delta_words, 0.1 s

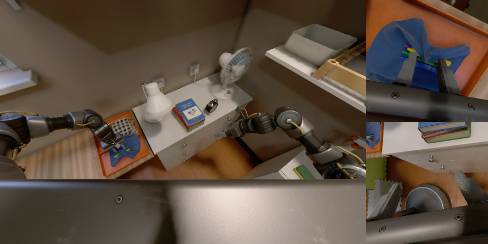R 209 595 314, -60 76 23, 65 30 69, 90. L -397 750 261, 7 99 -15, -77 -4 -64, 34. Base. Head 0 58. Camera 844, 0 85 53, 100 0 0

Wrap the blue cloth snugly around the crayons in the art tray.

R right 0 L right 10 down 3 near 13 tipaway 6 ccw 5 B500500500
